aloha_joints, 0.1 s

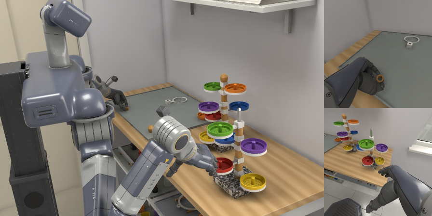R joints 94 55 -48 120 96 -104 22, 322 -290 1072, -13 47 -87, 99 12 -9, 96, tips 15 -12 123, 21 106 124, 4 106 125, -13 107 122, -28 104 102. L joints 93 54 -39 50 61 -61 -4, 350 741 885, 40 -26 -88, -54 -84 0, 14, tips 15 -26 125, 15 -67 126, 6 -43 74, -10 -40 66, -21 -39 59. Torso joints 585. Base. Camera 6 -1150 1631, 26 89 -37, 95 -31 -7
[1.621, 0.938, -0.679, 0.864, 1.071, -1.067, -0.073, 0.15, 0.015, -0.026, 0.125, 0.015, -0.067, 0.126, 0.006, -0.043, 0.074, -0.010, -0.040, 0.066, -0.021, -0.039, 0.059, 1.634, 0.952, -0.834, 2.103, 1.668, -1.813, 0.383, 1.00, 0.015, -0.012, 0.123, 0.021, 0.106, 0.124, 0.004, 0.106, 0.125, -0.013, 0.107, 0.122, -0.028, 0.104, 0.102, 0.585, 0.000, 0.000, 0.000]

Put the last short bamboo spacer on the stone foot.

[1.616, 0.933, -0.677, 0.852, 1.071, -1.057, -0.083, 0.00, 0.015, -0.031, 0.125, 0.016, -0.060, 0.126, 0.006, -0.044, 0.074, -0.010, -0.040, 0.066, -0.022, -0.039, 0.059, 1.633, 0.953, -0.835, 2.103, 1.667, -1.812, 0.384, 1.00, 0.015, -0.012, 0.123, 0.021, 0.106, 0.124, 0.004, 0.106, 0.125, -0.013, 0.107, 0.122, -0.028, 0.104, 0.102, 0.585, 0.000, 0.000, 0.001]
